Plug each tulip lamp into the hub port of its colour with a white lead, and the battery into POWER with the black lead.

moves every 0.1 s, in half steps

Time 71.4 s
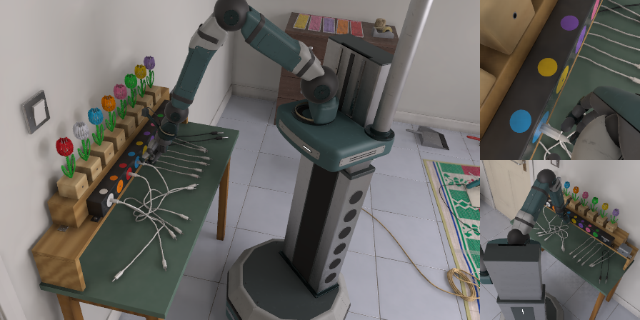C536 R435714535444564447511569571020t517523606i517571608m506544575e502583540

R569480478518454508500
R578494475526442511500m501500500
R575508475531434513500
R562516476533432513500
R546520477535432512500
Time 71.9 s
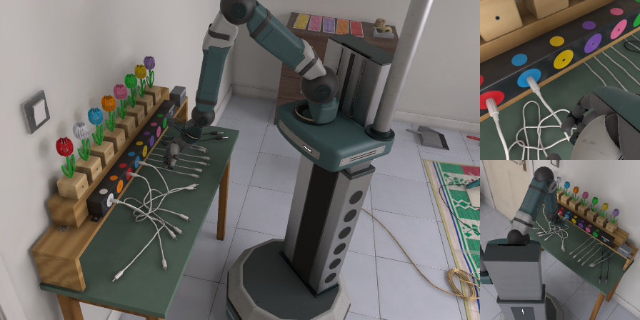C536 R455715529470574440459547578020t517523606i517571608m507544575e506578539

R535524479536432513500
R528524480538434515500
R522524480539434513500
R517524480540434515500
R515526481542436513500
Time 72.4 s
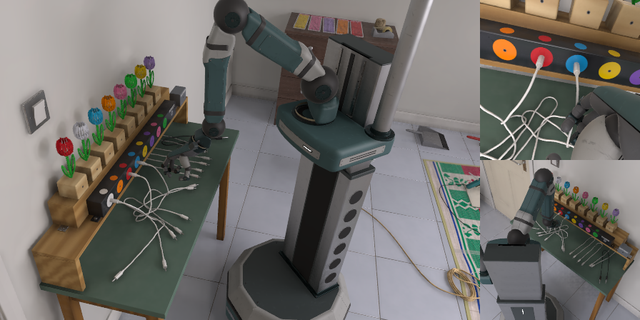C536 R463722525492591460413513548019t517523606i517571608m507544575e502583536

R512526481543436515500
R509526481545436516500
R508528482546436518500
R508530482546436518500
R508532479549438518500
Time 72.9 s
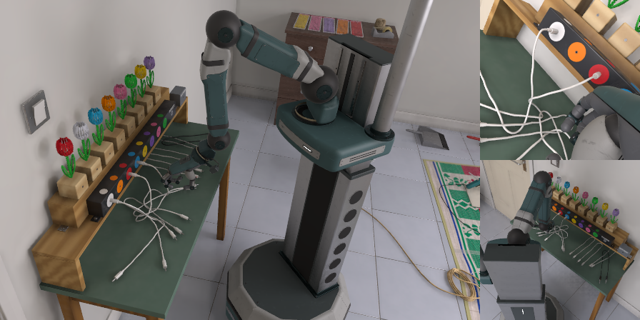C536 R465730522490599498401490489019t517523606i517571608m507544575e497592530

R509534481550438519500
R509538481549440521500
R509544483550442522500
R509550483550442522500
R508556485549448521500
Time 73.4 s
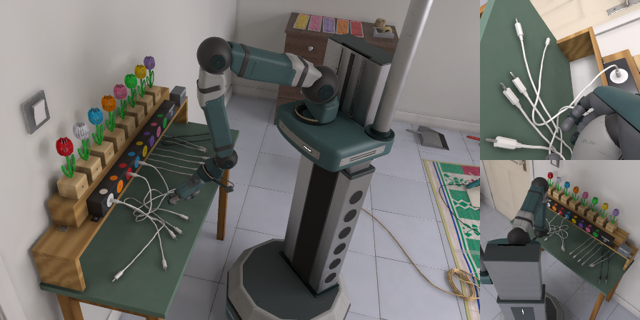C536 R466742519462587530426491433019t517523606i517571608m507544575e492607522

R508560488543454520500
R506550492532468517500
R503536497519480509500
R501518499
R501506499503498500500
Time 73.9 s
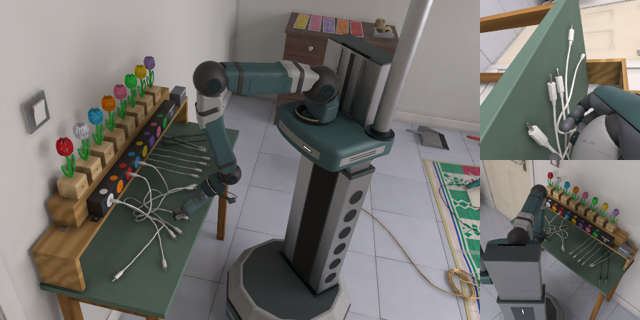C536 R467751518446575537443500418019t517523606i517571608m507544575e490623518

hold
R500500500500500500500
Rt501505500i501495500
R500504500
R500508500i501495500
R500514500i500495500
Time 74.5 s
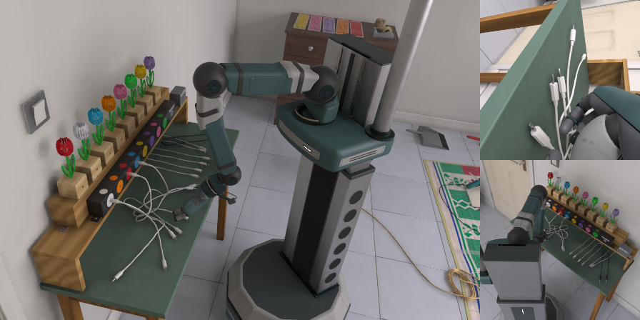C536 R467752517446575537443500418013t517527606i518566608m507544575e490624518

R500518500i500495500
R497520500t500502500i500495500
R500520500t500503500i501495500
R500512500t500504500i501495500
Rt500504500i501495500
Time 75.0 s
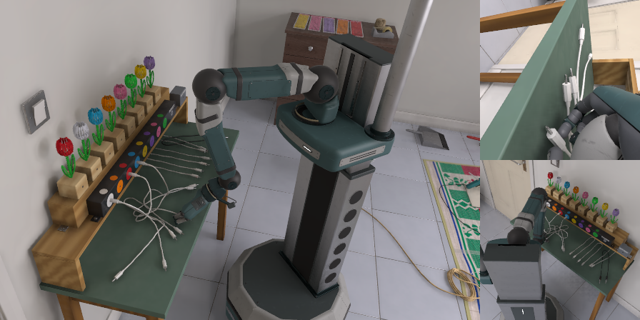C536 R466757518446575538443500418006t518531606i519559608m507544575e489629518

Rt500504500i500495500
Rt500501500i500497500
Rt500500499i500499498m500500499
Rt501502498i501497497m500500497
hold
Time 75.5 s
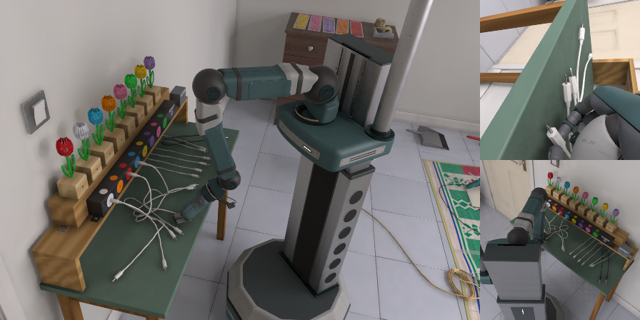C536 R466757517446575538443500418002t518533606i519556607m507544573e489628518

R500500500499502499500t500503499i500496499m500500497
R500500500492508491500m500500497
R499500501484518482500i501496499m500500497
R497500503473532470500i501496498m500500497
R496500504465546464500m500500497
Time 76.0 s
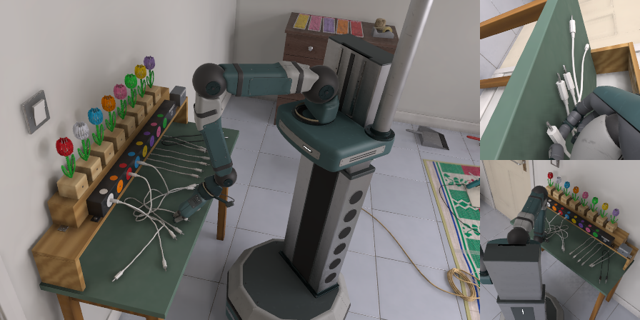C536 R467757518461586534432499426001t518534606i519556608m507544569e489623520

R496502504458554465500
R498502504457560471500m500500497
R498502504454564477500
R498502504454566482500
R501502504452566489500
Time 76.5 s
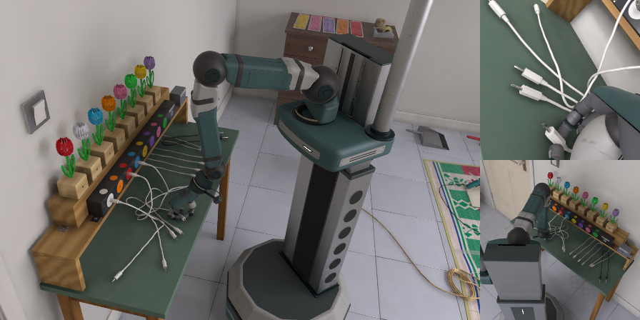C536 R468758517498600505403499475001t518534606i519556608m507544565e489618524

R503502506452566495500
R503502506450566502500
R503502503453560508500
R503502503460546509500
R503502503471532510500
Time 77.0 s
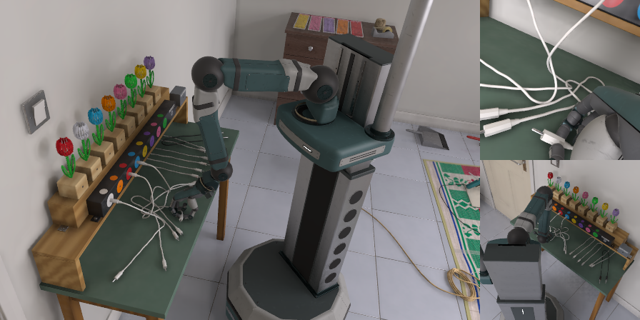C536 R468758517488593465405500531001t517534606i519556608m507544565e488624527

R501502501484516506500
R501502501
hold
hold
hold
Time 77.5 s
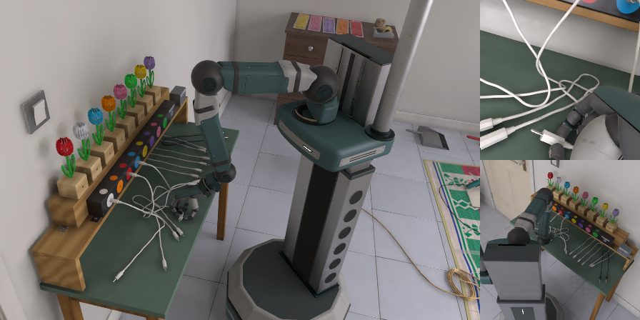C536 R468758517483590459408500538001t518534606i519556608m507544565e487626528

hold
R500486500497502497500
R500468500493508493500t500504498i501494497
R500442500482522486500t501506497i502492495
R500422500471536477500m500501499
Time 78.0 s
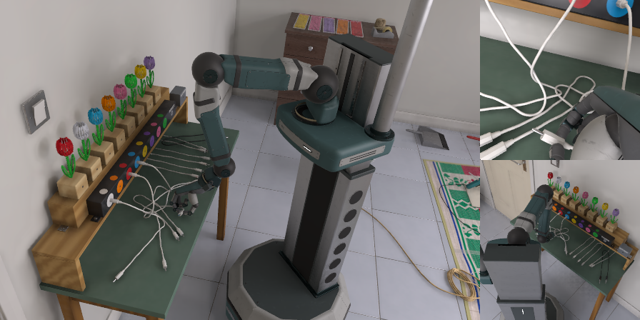C536 R468751517484588455411508546000t517535606i519555608m507544565e488618528

R499412499467544470500t501508496i501491495m500501498
R496408496468550467500t501508497
R489404494469554466500
R482400489472554466500
R475394487475556466500
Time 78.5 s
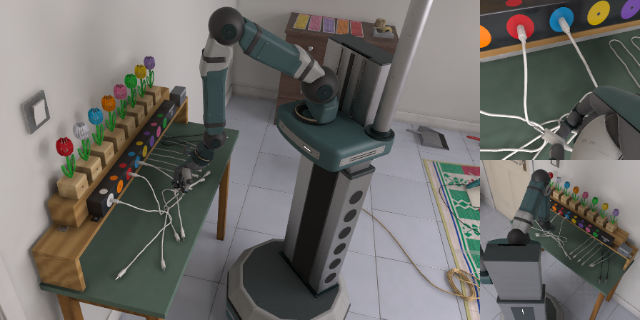C536 R466725515482576438449547572000t517535606i519555607m507545563e501586529

R464394487479556468500
R438404491483556469500
R414418497486554472500
R395440506491548478500
R386462514495540483500
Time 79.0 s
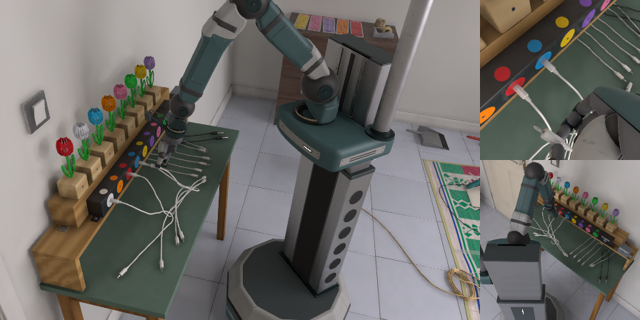C536 R447702513469573439503565576000t517535606i519555607m507545563e513571530

R387478519496532487500
R399488519498526491500
R427494515497518494500
R457498509500510497500
R480500505500504500500
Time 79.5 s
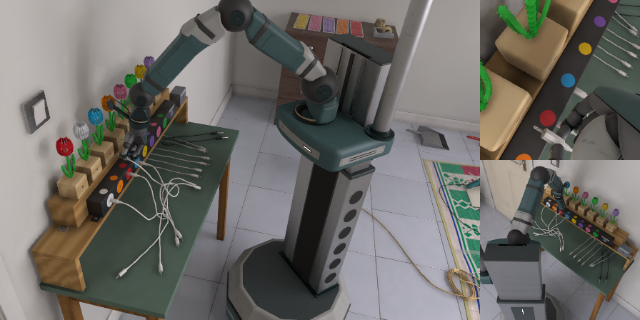C536 R424698517463574444525566571000t517535606i519555607m507545563e504581532

hold
hold
hold
hold
hold
